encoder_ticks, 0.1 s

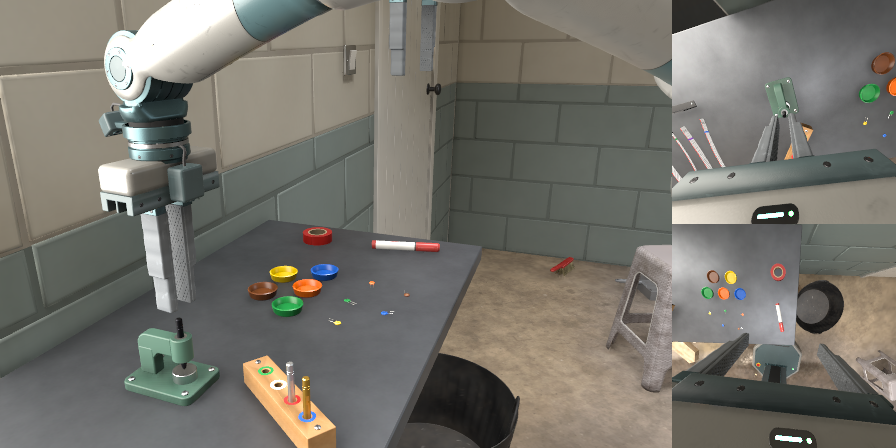R joints 118 13 -91 85 -63 98 -107, 574 4 356, 0 0 -100, 0 -100 0, 128. L joints -53 127 28 75 121 -68 4, 631 580 125, 0 0 -100, 0 -100 0, 18. Torso joints 693. Camera 174 1002 410, 47 -82 -32, -87 -49 -1
3389,2201,1017,3017,1326,3162,836,128,1440,3498,2366,2896,3422,1275,2094,18,693

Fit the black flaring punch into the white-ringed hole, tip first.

3389,2201,1017,3016,1326,3162,835,128,1439,3495,2366,2898,3422,1280,2093,18,693
